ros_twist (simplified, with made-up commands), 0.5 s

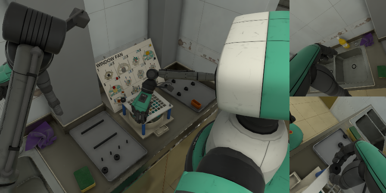R 404 -256 910, 1 1 -100, 0 100 1, 24, tips 16 27 125, 24 65 125, 6 66 125, -10 40 66, -21 39 59. L 424 172 1387, 0 0 -100, -100 0 0, 96, tips 15 12 123, 21 -106 124, 4 -106 125, -13 -107 122, -28 -104 102. Base. Camera 59 356 1719, 35 -64 -69, -87 -49 1

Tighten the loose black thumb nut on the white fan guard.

right_twist: {linear: {x: 0.000, y: -0.001, z: 0.001}, angular: {x: 0.00, y: 0.00, z: -0.25}}
right_gripper: {position: 0.007}
right_thumb: {thumb_x: 0.002, thumb_y: 0.020, thumb_z: -0.005}
right_index: {index_x: -0.002, index_y: -0.009, index_z: -0.001}
right_middle: {middle_x: 0.000, middle_y: -0.007, middle_z: -0.001}
right_ring: {ring_x: 0.000, ring_y: 0.000, ring_z: -0.004}
right_little: {little_x: 0.000, little_y: 0.000, little_z: -0.004}
left_twist: {linear: {x: 0.000, y: 0.000, z: 0.000}, angular: {x: 0.00, y: 0.00, z: 0.00}}
left_gripper: {position: 0.096}
left_thumb: {thumb_x: 0.000, thumb_y: 0.000, thumb_z: 0.000}
left_index: {index_x: 0.000, index_y: 0.000, index_z: 0.000}
left_middle: {middle_x: 0.000, middle_y: 0.000, middle_z: 0.000}
left_ring: {ring_x: 0.000, ring_y: 0.000, ring_z: 0.000}
left_little: {little_x: 0.000, little_y: 0.000, little_z: 0.000}
cmd_vel: {linear: {x: 0.000, y: 0.000}, angular: {z: 0.000}}
